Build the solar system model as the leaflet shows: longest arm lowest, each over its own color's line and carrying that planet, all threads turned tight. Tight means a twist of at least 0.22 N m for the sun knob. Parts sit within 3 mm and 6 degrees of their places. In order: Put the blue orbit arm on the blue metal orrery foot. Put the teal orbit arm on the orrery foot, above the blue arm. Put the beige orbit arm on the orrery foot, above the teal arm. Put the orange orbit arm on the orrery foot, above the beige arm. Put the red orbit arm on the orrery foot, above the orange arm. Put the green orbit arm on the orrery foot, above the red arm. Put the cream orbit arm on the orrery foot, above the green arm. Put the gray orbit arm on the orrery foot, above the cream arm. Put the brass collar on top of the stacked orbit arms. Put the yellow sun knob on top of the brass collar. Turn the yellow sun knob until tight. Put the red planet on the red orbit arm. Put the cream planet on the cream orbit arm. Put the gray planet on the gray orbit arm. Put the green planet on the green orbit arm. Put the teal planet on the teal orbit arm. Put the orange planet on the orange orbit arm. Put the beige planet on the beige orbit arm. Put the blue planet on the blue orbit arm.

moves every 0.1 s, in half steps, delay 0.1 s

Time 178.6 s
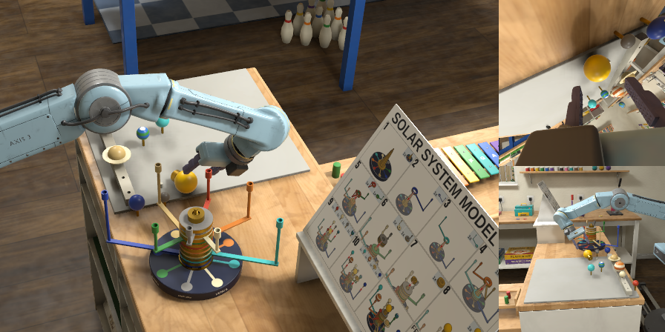C541 R489789584446580525420460455060e441724556

hold
R493510502
R483528507
R475538510
R473538510
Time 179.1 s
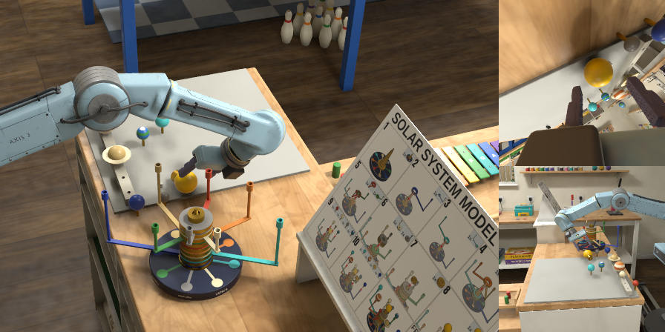C541 R487793585446580526420460455060e440724557

R475532510
R480522508
R486514503
hold
hold
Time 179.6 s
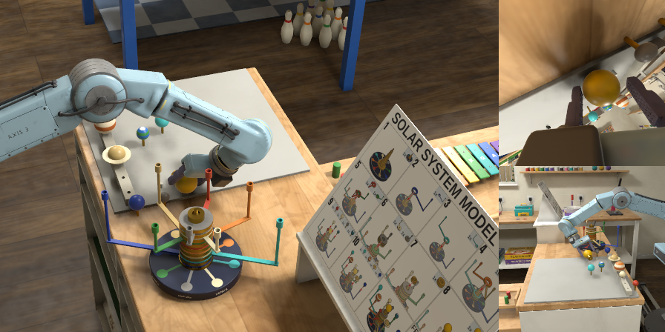C541 R482799587446580526420460455060e438722560

R500500500
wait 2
R500500500500500500460
R500500500500500500460
R500500500500500500460
R500500500500500500460
R500500500500500500490
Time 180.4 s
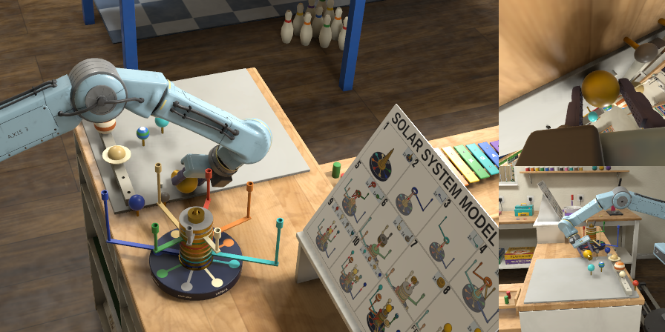C541 R482799587446580525420460455050e438722560

R500500500500500500490
R500500500500500500490
hold
R500496500
R500470500
R501438496498500499500
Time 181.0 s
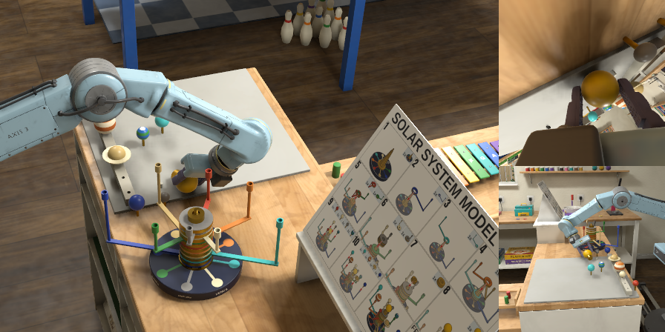C541 R482798587446580525420460455048e438722560

R503412491493500495500
R504402482490500492500
R504402470483500488500
R505408455476500483500
R508416441468498476500
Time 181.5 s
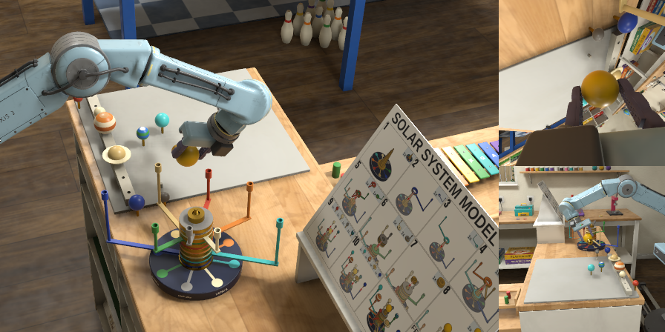C541 R483774581452586517417462459048e432707559

R510428429462498469500
R512442424458496464500
R512458424458494464500
R513470422458492464500
R514476420460490464500
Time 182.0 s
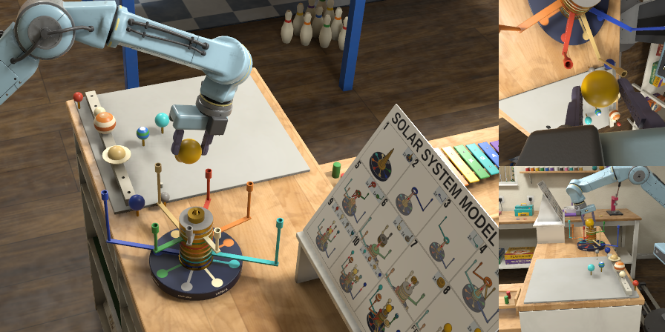C541 R486759562481597484409476467048e418690562

R513478422460486464500
R514478424460486464500
R514478426460486462500
R512480430462484465500
R510496442468484471500
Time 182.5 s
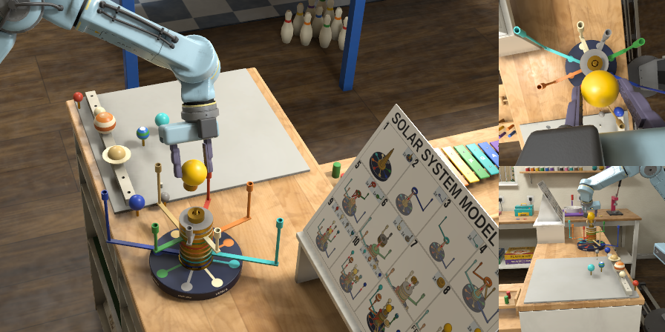C541 R489753541516585450408495461048e406682568

R507512458476488479500
R504514478486494486500
R502506494
hold
hold
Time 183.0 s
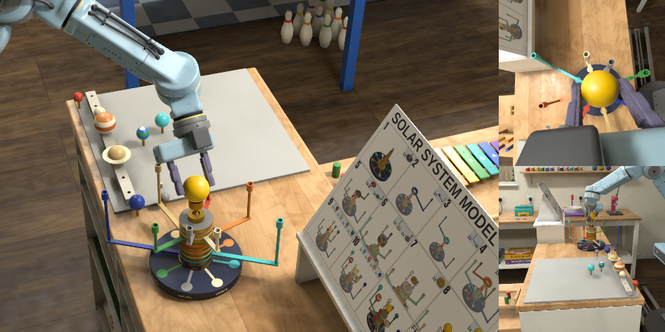C541 R491754534531573440411501455048e401682574

hold
R500510500
R500518500
R500520500
R500514500
R500508500
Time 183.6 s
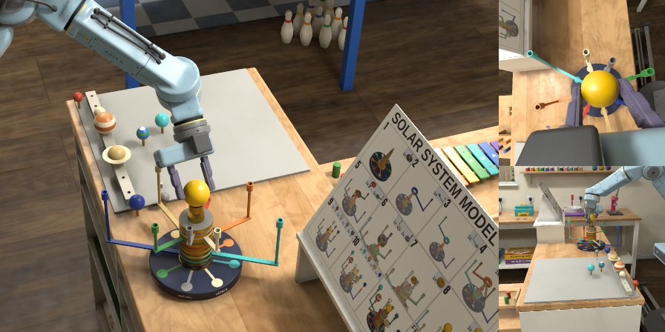C541 R491757534531573440411501455048e402684575

hold
hold
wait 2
R503502499499508502500
R503502497499518502500
R502502494499526502500
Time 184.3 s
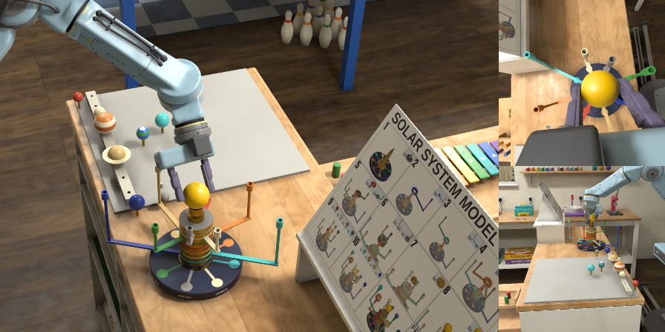C541 R491758533528573438409501459048e403685575

R502502494499530502500
R502502494497532501500
R502502494497532501500
R502502494499528502500
R502502494502522501500
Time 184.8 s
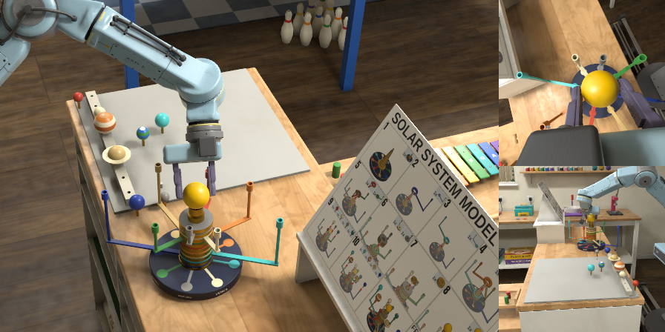C541 R491758532510573432401501487048e410692577

R501502498500512500500
hold
hold
R502502501500500500513
hold
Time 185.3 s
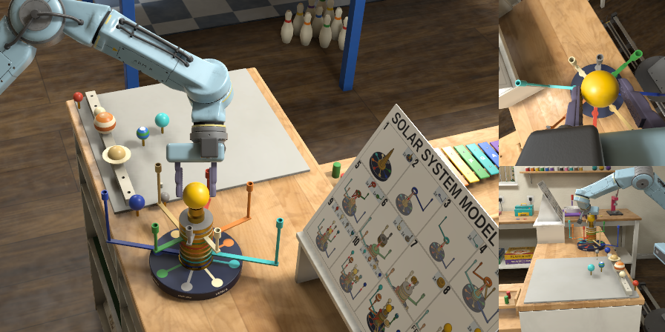C541 R491758531504573432400501494048e412695577

hold
hold
R500502500502496501500
R508506503508474503500
R511510504516448504500
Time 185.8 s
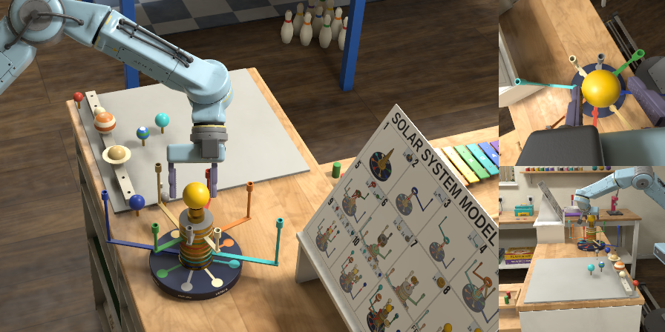C541 R491759531507574433400500491062e412695577

R506508513521426507500
R496504522526412511500
R489500526522412514500
R484498520517420517500
R485500518515424518500
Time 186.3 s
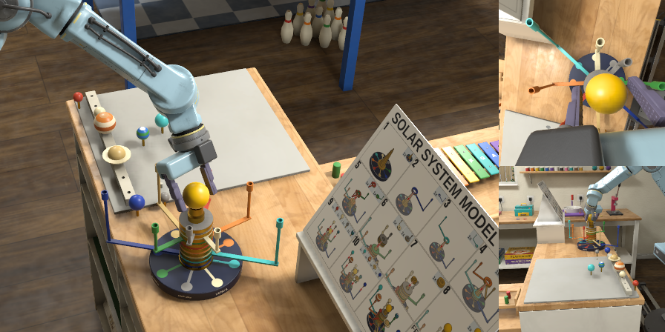C541 R491760536537586465432500427062e403676560

R485498512513430517500
R484498509510432519500
R482500508507432522500
R479500505503428522500
R478500501500426523500
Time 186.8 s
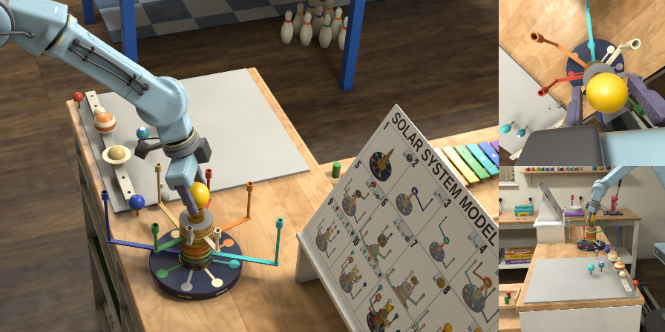C541 R487760539534594495485500401062e402668535

R477502498498424525500
R477502494493418525500
R476500489489412524500
R478500484486406522500
R478502477483398519500
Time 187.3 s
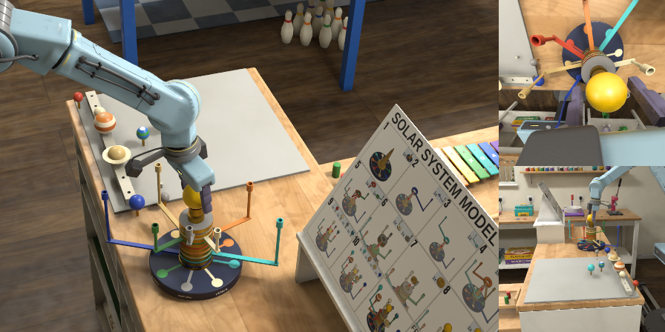C541 R480760537509599506564499423062e405669522

R483502477486398510500
R490500475494396504500
R496500471499396502500
R501500473500398500500
R506500472500396500500
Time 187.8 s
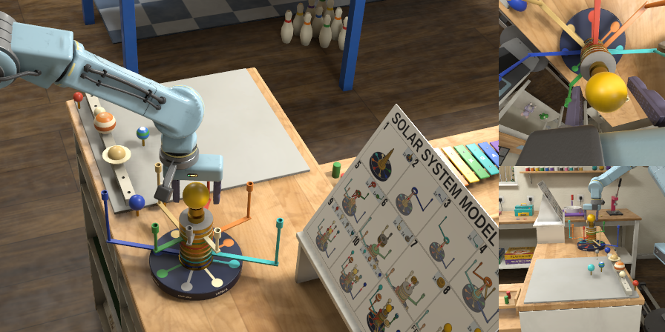C541 R477760530500600500600500508062e407671514

R511500474500396500500
R516502478502396501500
R521500484502398501500
R522500491500410500500e517522466
R518500498500428500500
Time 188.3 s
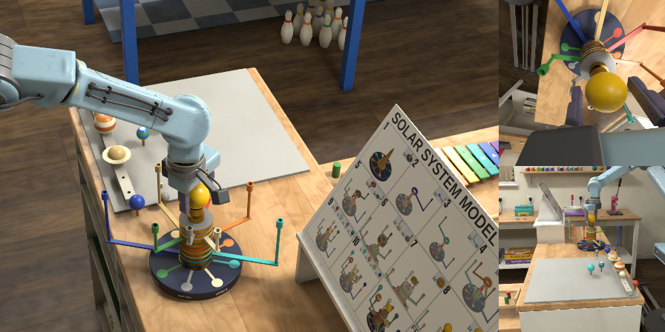C541 R481760525501600501550499587062e410674504

R511500500500458500500
hold
R500502500500498500500
hold
hold
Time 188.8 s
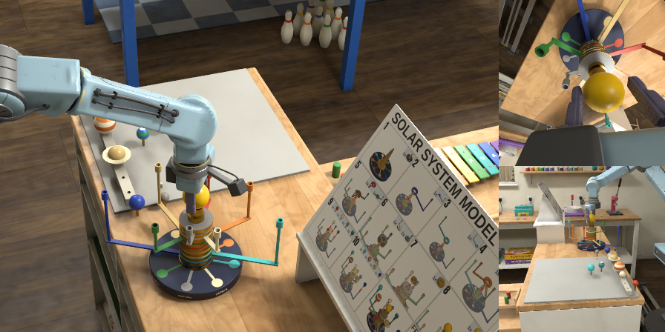C541 R483760525501600501525499597062e412677501

hold
R499500502
R499500502500498500500
R499500502
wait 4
R500500500500500500486
hold
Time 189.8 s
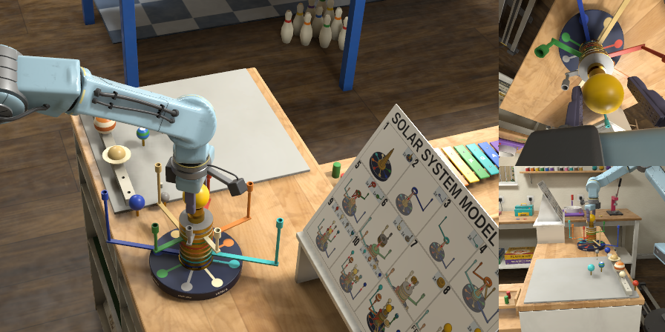C541 R483760525501600501525499597062e412677501

hold
hold
R497500501500516500500
R492498504500544500500
R487498508502572501497
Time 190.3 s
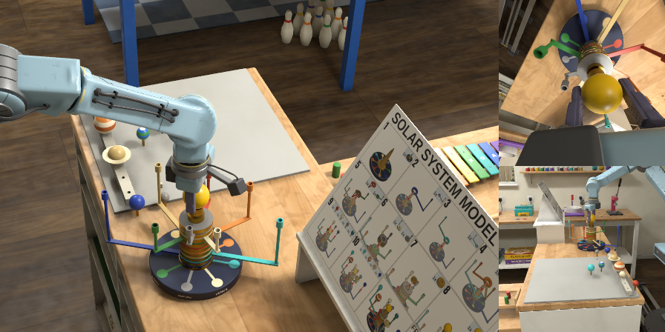C541 R483760525501600501529499596049e412677501

R485498512500592500500
R486498516500604500500
R489498517500604500500
R493498521500606500500
R496498522500606500500
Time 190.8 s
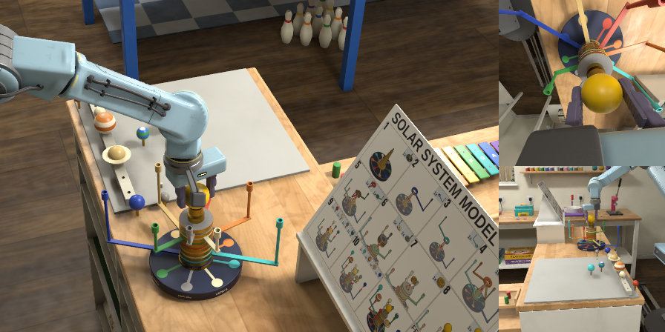C541 R479760529501600501590499543049e409673509

R501498522500606500500
R505498521500606500500
R510498520500604500500
R512498519500608500500
R517498517500610500500
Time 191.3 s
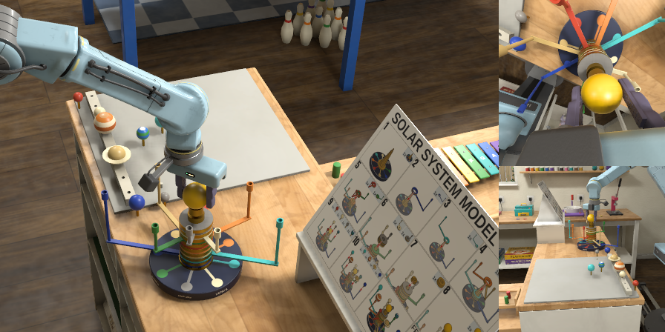C541 R480760535501600501585500448049e409671519

R519498511500610500500
R523498508500610500500
R524498504500610500500
R524498498500614500500
R524498494498618499500
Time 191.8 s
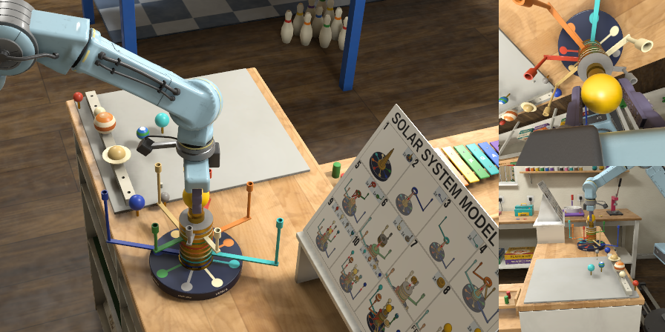C541 R485760537500600501499501400049e412674529

R521498488498614499500
R518498485500614500500e512512519
R515498482500616500500e511512517
R510498478500614500500
R506498477500616500500
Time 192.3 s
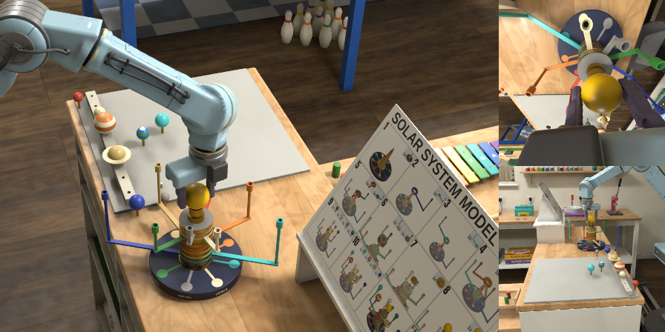C541 R490760534500600501410501456049e415678536

R500498477500614500500
R495498477500618500500
R490498480499616502500
R485498482499616502500
R482498485500614500500
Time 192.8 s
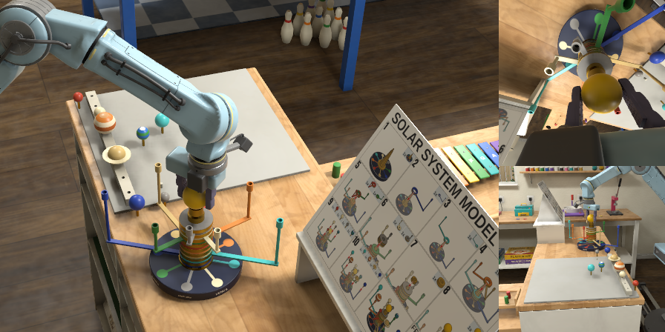C541 R490760528501600501420500559049e416679543

R478498490500616500500
R476498496500616500500
R477498500500618500500
R479498505499608502500
R482498508499594502500
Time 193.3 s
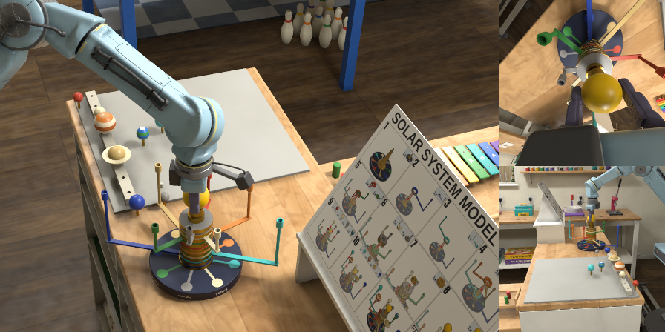C541 R484760525501600501515498599049e413681554

R487498508500568500500e498522548
R494498504500530500500
R499498502500508500500
hold
hold
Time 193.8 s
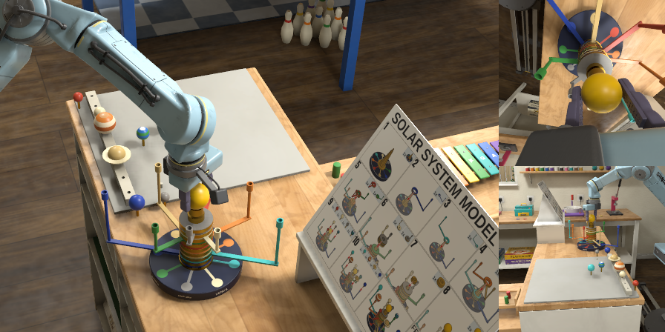C541 R481760527501600501561498579049e413685563

R500498500500498500509
hold
hold
hold
R503502499500484500500
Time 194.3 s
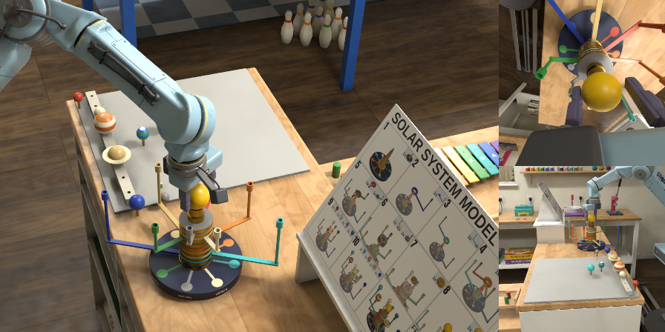C541 R481760526501600501561498579058e412685563

R505502491500456500500
R513502488500426500500
R521502488500400500500
R525500494500386500500
R527500501500384500500
